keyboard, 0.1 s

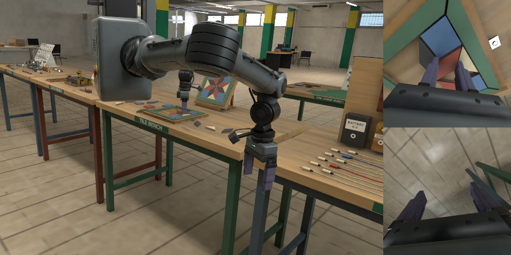R 217 405 810, 0 100 0, -36 0 93, 94. L -24 426 1683, 0 100 1, 1 1 -100, 36. Base. Camera 460, 1 30 95, 100 -5 0

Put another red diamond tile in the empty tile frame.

L> z15
